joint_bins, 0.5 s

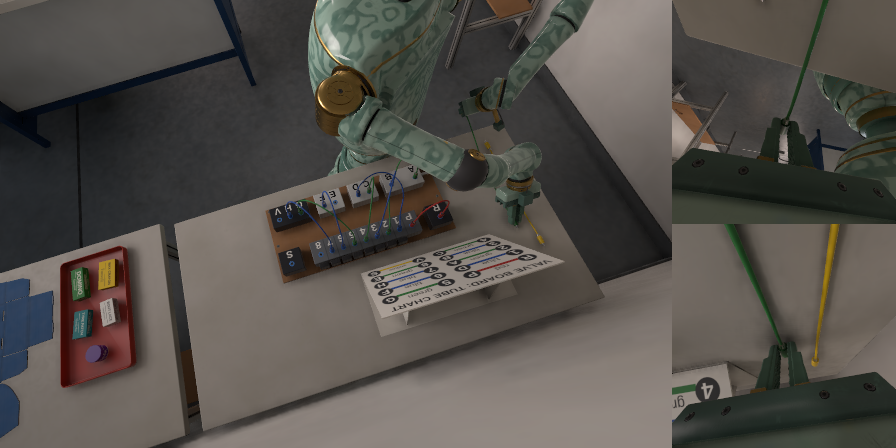R joints 88 -5 -124 65 -145 87 -82, 568 -41 836, 47 -35 -81, 59 81 -1, 12. L joints 104 28 -131 125 -104 85 28, 249 189 892, -40 28 -87, -58 -82 0, 12. Torso joints 344. Base. Camera 373 -605 1801, -25 22 -94, 80 59 -7

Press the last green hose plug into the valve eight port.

135 130 129 137 130 133 129 1 134 129 131 130 133 132 125 0 128 128 128 128
